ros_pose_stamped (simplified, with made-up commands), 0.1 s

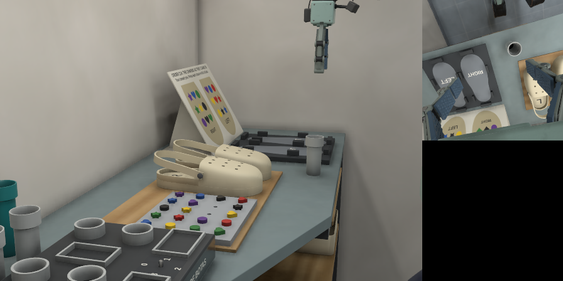R 367 -248 287, 0 0 -100, 0 100 0, 123. Base. Camera 258 1241 401, 27 -94 -21, -96 -28 0
pose: {position: {x: 0.3672, y: -0.2477, z: 0.2867}, orientation: {x: 0.000, y: -1.000, z: 0.001, w: 0.000}}
gripper: {position: 0.1230}
base: {forward: 0.0000, left: 0.0000, turn_left: 0.000}

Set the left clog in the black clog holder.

pose: {position: {x: 0.4032, y: -0.2174, z: 0.2632}, orientation: {x: 0.000, y: -1.000, z: 0.001, w: -0.014}}
base: {forward: 0.0001, left: 0.0000, turn_left: 0.000}
